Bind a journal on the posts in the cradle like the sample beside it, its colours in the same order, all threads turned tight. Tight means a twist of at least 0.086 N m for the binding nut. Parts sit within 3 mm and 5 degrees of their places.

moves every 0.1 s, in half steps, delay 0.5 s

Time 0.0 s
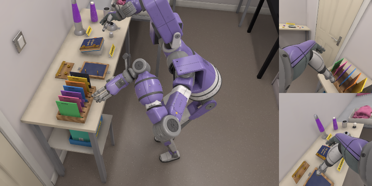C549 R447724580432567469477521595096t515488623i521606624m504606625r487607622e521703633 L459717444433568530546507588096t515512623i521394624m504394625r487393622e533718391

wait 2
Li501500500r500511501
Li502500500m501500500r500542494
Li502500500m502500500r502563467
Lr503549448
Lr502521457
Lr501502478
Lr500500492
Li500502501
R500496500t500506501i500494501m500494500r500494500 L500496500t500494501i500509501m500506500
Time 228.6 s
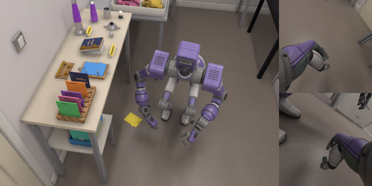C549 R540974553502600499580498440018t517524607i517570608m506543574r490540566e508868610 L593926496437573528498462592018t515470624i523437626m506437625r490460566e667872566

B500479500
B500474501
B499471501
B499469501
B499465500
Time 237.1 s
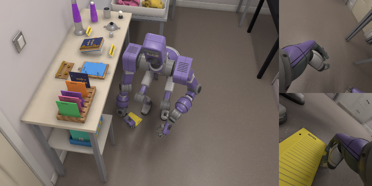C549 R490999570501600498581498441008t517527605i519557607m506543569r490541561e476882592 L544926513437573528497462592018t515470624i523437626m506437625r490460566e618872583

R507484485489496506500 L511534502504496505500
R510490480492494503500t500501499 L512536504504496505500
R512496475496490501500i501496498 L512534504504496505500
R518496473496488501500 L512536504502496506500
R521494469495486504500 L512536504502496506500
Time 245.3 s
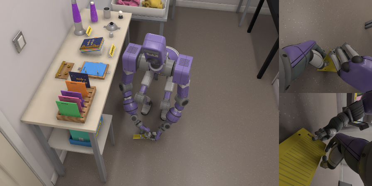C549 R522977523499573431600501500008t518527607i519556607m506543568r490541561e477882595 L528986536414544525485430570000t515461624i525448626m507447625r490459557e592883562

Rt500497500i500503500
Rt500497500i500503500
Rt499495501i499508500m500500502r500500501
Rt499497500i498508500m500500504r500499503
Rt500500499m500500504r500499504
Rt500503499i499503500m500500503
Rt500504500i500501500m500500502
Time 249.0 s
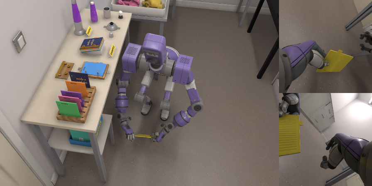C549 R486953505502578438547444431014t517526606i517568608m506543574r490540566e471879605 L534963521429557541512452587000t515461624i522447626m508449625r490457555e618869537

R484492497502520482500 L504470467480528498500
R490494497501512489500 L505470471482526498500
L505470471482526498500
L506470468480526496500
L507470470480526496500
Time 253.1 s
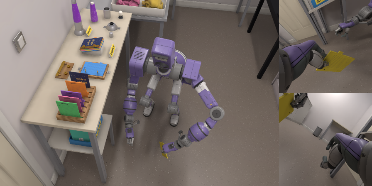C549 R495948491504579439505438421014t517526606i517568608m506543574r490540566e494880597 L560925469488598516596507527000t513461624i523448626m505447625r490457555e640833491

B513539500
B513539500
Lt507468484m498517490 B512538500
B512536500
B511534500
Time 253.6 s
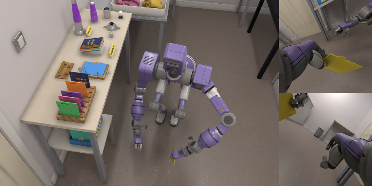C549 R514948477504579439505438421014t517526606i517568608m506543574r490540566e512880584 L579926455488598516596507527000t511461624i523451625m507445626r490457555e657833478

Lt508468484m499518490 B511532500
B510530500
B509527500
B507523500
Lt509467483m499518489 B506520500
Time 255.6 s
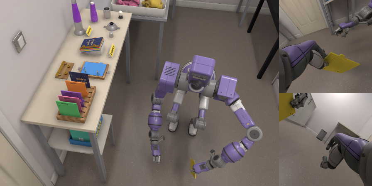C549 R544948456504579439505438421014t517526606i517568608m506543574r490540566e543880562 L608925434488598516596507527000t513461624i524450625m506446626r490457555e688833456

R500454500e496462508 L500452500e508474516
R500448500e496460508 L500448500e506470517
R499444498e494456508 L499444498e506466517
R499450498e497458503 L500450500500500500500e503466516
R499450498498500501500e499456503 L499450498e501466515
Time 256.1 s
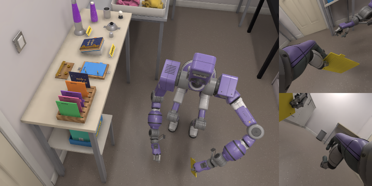C549 R544939456504579439505438421014t517526606i517568608m506543574r490540566e542874563 L608916434488598516596507527000t513461624i524450625m505446625r490457555e691831460

R500454500e500456500 L500454500e499466515
R500456500e499456498 L500456500e497466516
R499458498e501456497 L500456500e496466514
R499460498e501456497 L499458498498500501500t511467483e496466514
R500458500e501456497 L499458498e496466514
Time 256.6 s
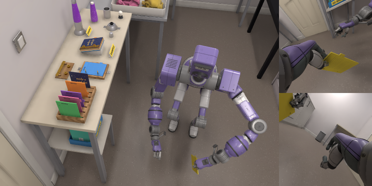C549 R544927455504579438505438422014t517526606i517568608m506543574r490540566e541863565 L608904434488598516596507527000t513461624i524450625m505446625r490457555e692822464

R500458500e501454497 L500458500e494466513
R500454500e501452497 L500454500e494462513
R500458500e503454497 L498458501e492464513
R500458500e502454495 L500458500e492464513
R500456500e501454497 L500456500e494462513
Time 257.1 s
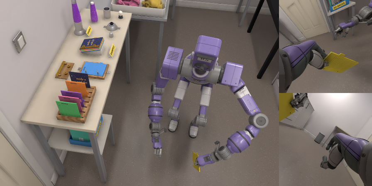C549 R543915455504578438505438422014t517526606i517568608m506543574r490540566e541852564 L608893434488598515596508527000t514461624i524449625m505447625r490457555e691813468

R500458500e501454497 L500458500i495519490e494464513
R500460500e502456495 L500458500e491466511
R500460500e502454495 L500460500e491464511
R500456500e501454497 L500456500e493462511
R500458500e501456497 L500458500e493464511
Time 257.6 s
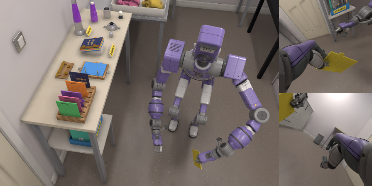C549 R543902455504578438505438422014t517526606i517568608m506543574r490540566e541839564 L608880433488598515596508527000t514461624i524449625m505447625r490457555e689803472

R500458500e501456497 L499458498e493464511
R500458500e499456498 L500458500e493466511
R500458500e499456498 L500458500e495464510
R500456500e499456498 L500456500e495462510
R500460500e501458497 L500460500e494464508
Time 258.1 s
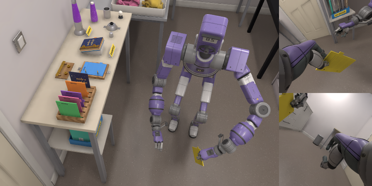C549 R543892455504578438505438422014t517526606i517568608m506543574r490540566e542827563 L608870433488598515596508527000t514461624i522448626m505448625r490457555e687793475

R500460500e500458500 L500458500e494466508
R500458500e500458500 L500456500e496466508
R500460500e500458500 L500458500e494466508
R500458500e501460502 L500458500e496466508
R500460500e500460500 L499460498e496466506
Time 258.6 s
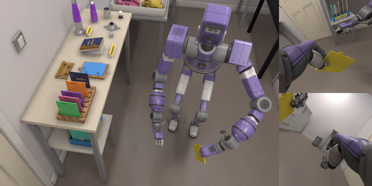C549 R543881455504578438505438422014t517526606i517568608m506543574r490540566e542816563 L608859433488598515596508527000t514461624i522448626m505448625r490457555e686784477

R500458500e498460501 L500458500e496464506
R500456500e499460503 L501456502e496466508
R500456500e499460503 L500456500e496466508
R500456500e498458501 L500458500e494466506
R500460500e500458500 L500458500e494466506
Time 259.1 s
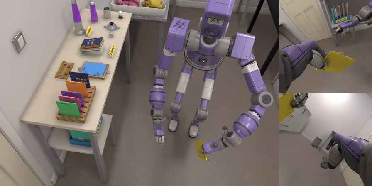C549 R544870455504578438505438422014t517526606i517568608m506543574r490540566e542805563 L608847433488598515596508527000t514461624i522448626m505448625r490457555e685775479

R500458500e500458500 L500458500502500499500e494466508
R500458500e500458500 L500458500e492466509
R500462500e501456497 L500460500e492466509
R501466502e504456492 L500466500e491468510
R501472502e506460492 L501472502e487472511
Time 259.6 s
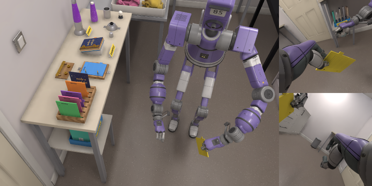C549 R543859455504578438505438422014t517526606i517568608m506543574r490540566e542794563 L608836433488598515596508527000t514461624i522448626m505448625r490457555e684766481

R501482502502500499500e502472495 L501482502e491484510
R500488500e499484498 L501488502e494494508
R501496502e498494501 Le496502508
L500496500t509467483m499515491
R500498500
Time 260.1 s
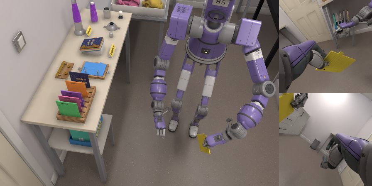C549 R544850455504578438505438422014t517526606i517568608m506543574r490540566e543783562 L608827434488598516596507527000t514461624i522448626m505448625r490457555e681757484

hold
Lm497514492
hold
R499488496e500492500 L499488498e494500506
R498472494498500501500e499476498 L499472496m500516490e486496515
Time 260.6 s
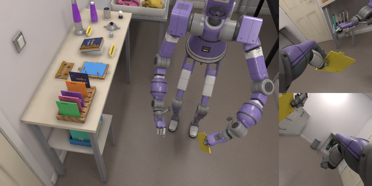C549 R544849456505579439505438421014t517526606i517568608m506543574r490540566e543781562 L608826434488598516596507527000t515462624i522449625m509448625r490457555e680757485

R497454492e497460497 L498454494498500501500e481482519
R498444494e496450501 L499442496e479472520
R499442498e497450503 L499442498t507466482m499514492e479468520
R501452502500500500500e502450499 L498452501e476466517
R501466504e507448489 L499466503e472464516
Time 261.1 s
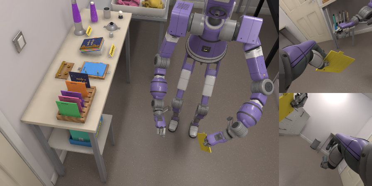C549 R544846455504578438505438422014t517526606i517568608m506543574r490540566e543779562 L608823434488598516596507527000t515461624i522448626m504448625r490457555e679757487

R503486508502500499500e512452479 L502486506502500499500e467468515
R503502508 L503504508e475488513
R504506505
L501502502t506467483m501514491
hold
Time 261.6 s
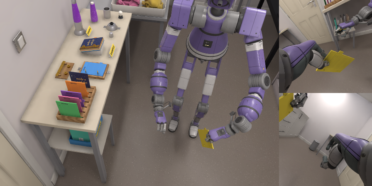C549 R543832455504578438506437422014t517526606i517568608m506543574r490540566e542766561 L608809433488598515596508527000t515461624i522448626m504449625r490457555e673748491

hold
Rt500499501i500501502 Li496520490m498513493
Rt501495508i499508510m499501509r500499504
Rt502482516i500521517m498509529r499499521
Rt502471516i502528514m498535546r498523548
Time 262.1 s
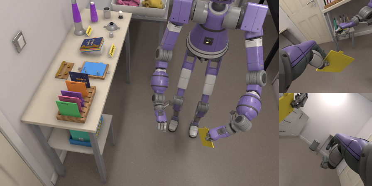C549 R544833456504579438505438422014t517526606i517568608m506543574r490540566e544763559 L608810434488598516596507527000t516462624i522448626m507448625r490457555e670747493

Rt498470508i504526505m498554538r497558549
Rt498481501i504515499m500547518r499559529
Rt497491498m500528503r500538506
Rm500513500r500518498
hold
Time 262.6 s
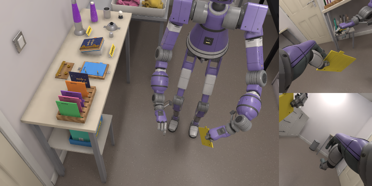C549 R544833456504579438505438421063t519502625i518596626m504564616r489550606e544763560 L608810434488598516596507527000t516462624i524448626m509448625r490457555e670747493

hold
Rr500502500
hold
R501494496502500499500
R500486487504498499500
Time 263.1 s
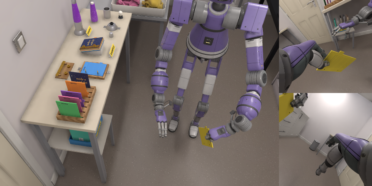C549 R544833456504579438505438422096t516488623i521605624m504605626r488605622e544763560 L608810434488598516596507527000t516462624i524448626m509448625r490457555e670747493

R501476478503496497500
R503464472503496497500
R505452466506498498500
R506440462508500497500e477492501
R504430463508502497500e475490500
R502416463504506499500e466486499 Li495519491
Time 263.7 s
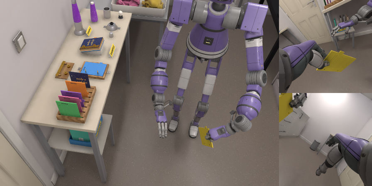C549 R544830453506580440506440420096t515488623i521605624m504606626r488607622e542762559 L608810434488598516596507527000t516462624i524448626m509448625r490457555e670747493

R503402465502512499500e460482499
R505394473499516498500e460482499
R505376477492520494500e458478500
R506364487485526488500e458476500
R509352495480532477500e458474495
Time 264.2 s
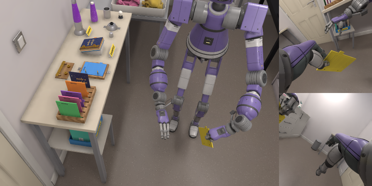C549 R545811443506583444503444417096t515488623i521605624m504606626r488607622e534759559 L608810434488598516596507527000t516462624i524448626m509448625r490457555e670747493

R510348503474536462500e459472493
R508354510470536449500e463472490
R508364516468534439500e468472486
R505380521471530434500e471474484
R501396523471526434500e477476482
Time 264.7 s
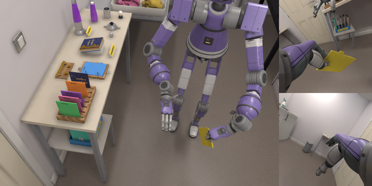C549 R547780439502577437481438424096t515488623i521605624m504606626r488607622e523753558 L608810434488598516596507527000t516462624i524448626m509448625r490457555e670747493

R500412525472524438500e480478484
R497420528474522441500e482480483
R495434527477518446500e485482486
R496448525480514454500e488484489
R495456523483512462500e490484491
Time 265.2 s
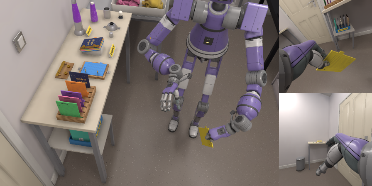C549 R549743444517550415426449456096t515488623i521605624m504606626r488607622e515746555 L608810434488598516596507527000t516462624i524448626m509448625r490457555e670747493

R496468518486510471500e491488492
R497478516491508480500e494492494 Lt504466482i495518491m496514491
R497486510494504487500e497496497
Re497498499
hold
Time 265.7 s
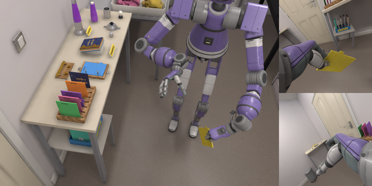C549 R548726450520525405405480475096t515488623i521605624m504606626r488607622e511742552 L608810434488598516596507527000t516462624i524448626m509448625r490457555e670747493

hold
hold
hold
hold
hold
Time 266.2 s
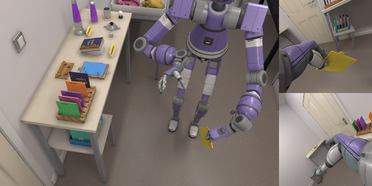C549 R547724452519520404403486478096t515488623i521605624m504606626r488607622e510740551 L608810434488598516596507527000t516462624i525449626m507448625r490457555e670747493

Rt500504501i500497501m500499500r500499500 L495484498
Rt500512501i500490501m500494499r500493500 L489464493502500499500
Rt500516501i500485501m500489500r500488500 L481434488502502499500
Rt500514500i500488500m500488500r500489500 L475412483
Rt500512500i500489500m500488500r500489500 L470398481503502501500
R500498500t499514500i500489500m500488500r500488500 L468392479504502501500
Rt500514500i500489500m500488500r500489500 L468390479
Rt500512500i500489500m500488500r500488500 L467388478504502499500
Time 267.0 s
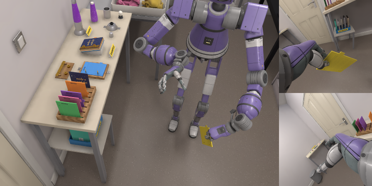C549 R547724452519520404403486478083t515499624i521595626m504600625r488600622e510740551 L606803433488598517596507527000t516461624i525449626m507448625r490457555e670746491

Rt500509500i500488500m500488500r500488500 L467388478504504499500
Rt500508500i500488500m500488500r500488500 L467386478
Rt500502500i500494500m500489500r500489500 L468388479503502501500
Rt500502500i500497500m500495500r500495500 L466390480503502501500
Ri500497500m500500499r500496500 L461390479504502501500
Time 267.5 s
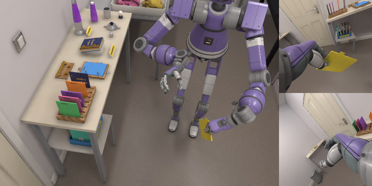C549 R547724452519520404403486478040t515521624i521575626m504578625r488579622e510740551 L597772427489597519597506525000t515461624i525449626m507448625r490457555e667737482

Rt501510498i500493498m500498499 L456396481
Rt500501500i500499500m500499500 L444404485502502499500
Rt500506499i500497499m500497500 L432412487502502499500
R500498500t499497501i500504501m500500501 L418416490t506466482
L415424493502502499500
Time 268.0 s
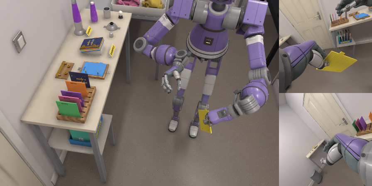C549 R547724452519520404403486478025t515526624i521566626m504567625r488567622e510740551 L589745422489597522597506523000t515461624i525449626m507448625r490457555e657721472

L427440497
Rt500499500i500501500 L444458498
L455470498501500502500
L455474505e432408530
L456488513e440428533
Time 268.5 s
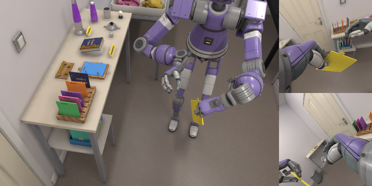C549 R547723452519520404403486478021t515530624i521565625m504566625r488566622e510740551 L571722419490596524598505522000t516461624i525449626m507448625r490457555e638699468

L461500516e465470522
L476508510e489510504
L487504505e501514497
Le503508497
hold
